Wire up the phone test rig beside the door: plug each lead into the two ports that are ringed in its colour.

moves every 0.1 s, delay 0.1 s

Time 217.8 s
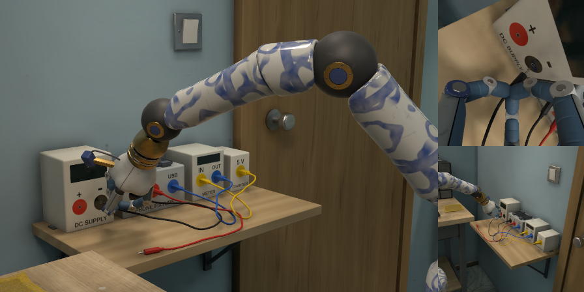C512 R444586524457577547539468587001t500491633i505503631m492506633e540512459

hold
R498500501500502500500
R497501502500504500500
R495501503500504500500
R495500504500503500500
R495500505
R496499505
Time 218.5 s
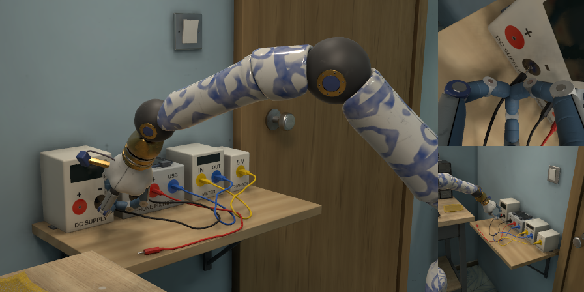C512 R442586525460577549543469584001t500491633i505503631m492506633e537515459

R496499505
R496500505
R495501505t500507495i495497496m509493493
R495500505t500508495i494496496m510493492
R495501506t500509494i493496495m511492491
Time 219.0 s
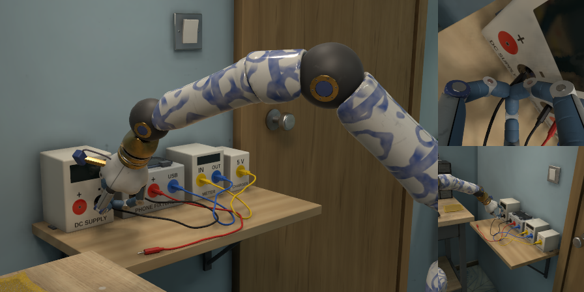C512 R440586527460577549543469584001t500491633i505503630m492506634e535516461

R495501507
R495501507
R495501507
R495501507
hold
